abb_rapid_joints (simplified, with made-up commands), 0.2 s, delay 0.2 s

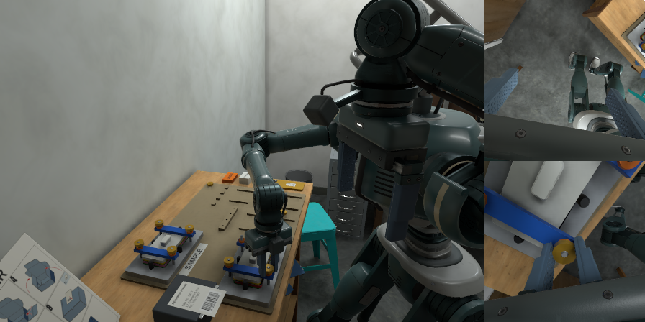R joints 79 18 -92 105 -102 87 -20, 381 -7 74, 0 0 -100, -96 -29 0, 25. L joints 152 60 -111 104 -52 115 -133, 331 301 435, 0 0 -100, 0 -100 0, 110. Torso joints 403. Base. Camera 549 628 649, -16 -91 -39, -98 18 -3
T_ROB_R: MoveAbsJ [79.1,17.8,-92.1,104.5,-101.5,87.4,-19.7], v10, fine, tool0;
T_ROB_R: g_MoveTo 25.3;
T_ROB_L: MoveAbsJ [151.5,59.7,-110.6,104.0,-51.8,114.8,-132.6], v10, fine, tool0;
T_ROB_L: g_MoveTo 110.0;
Set_torso [402.6];
Set_base [0.0,0.0,0.0];

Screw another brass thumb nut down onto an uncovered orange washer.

T_ROB_R: MoveAbsJ [80.5,17.8,-93.7,104.6,-100.5,86.0,-46.5], v40, fine, tool0;
T_ROB_R: g_MoveTo 36.6;
Set_base [-0.1,0.1,0.0];
